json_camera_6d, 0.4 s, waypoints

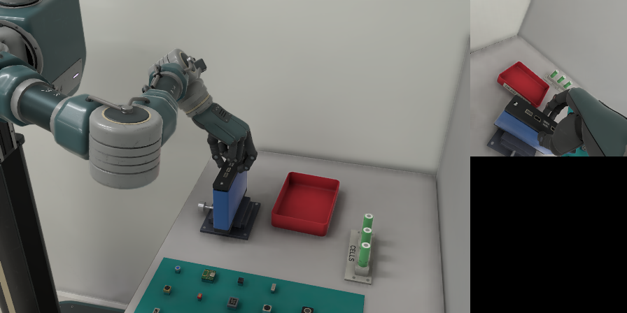R -8 14 1143, 1 85 53, 97 12 -22, 27, tips 15 27 124, 23 69 125, 6 69 125, -10 41 61, -21 40 56. Base. Camera 1568, 0 -84 -54
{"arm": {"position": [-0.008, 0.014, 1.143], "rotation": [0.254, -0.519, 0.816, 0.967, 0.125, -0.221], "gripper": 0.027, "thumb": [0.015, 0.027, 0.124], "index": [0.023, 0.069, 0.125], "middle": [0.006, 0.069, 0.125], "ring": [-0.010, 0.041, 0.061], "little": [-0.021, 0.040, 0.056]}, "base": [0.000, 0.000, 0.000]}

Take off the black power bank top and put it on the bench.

{"arm": {"position": [-0.003, -0.017, 1.117], "rotation": [0.254, -0.519, 0.816, 0.967, 0.124, -0.221], "gripper": 0.013, "thumb": [0.017, 0.042, 0.120], "index": [0.023, 0.062, 0.123], "middle": [0.006, 0.061, 0.122], "ring": [-0.010, 0.041, 0.058], "little": [-0.021, 0.040, 0.053]}, "base": [0.000, 0.000, -0.001]}
